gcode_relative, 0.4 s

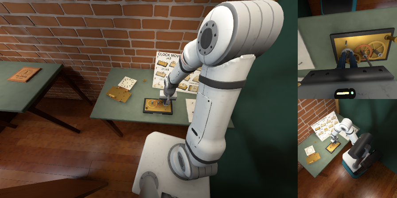R 402 150 72, 1 0 -100, -18 98 0, 12. Base. Camera -8 169 708, 53 15 -83, 27 -96 0

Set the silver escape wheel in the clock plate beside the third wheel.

G91 G1 X-0.1 Y0.0 Z-2.3 A0.1 B-0.1 C0.0 S27.6
